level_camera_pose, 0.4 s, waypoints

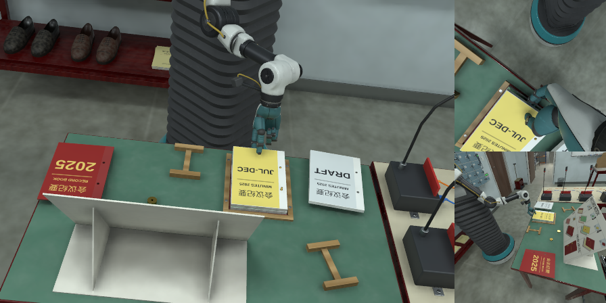R 194 948 1087, -3 59 -81, 1 81 59, 10, tips 15 42 120, 24 67 126, 11 66 126, -10 43 56, -22 41 51. Base. Camera 991, 7 66 75, 99 -11 0
R548737522497559419501581559010t500500500i500500500m500500500r500500500l500500500 B500500500

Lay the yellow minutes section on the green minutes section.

R548737525497559419501581559022t500487504i499499499m495500499r500498506l500499504
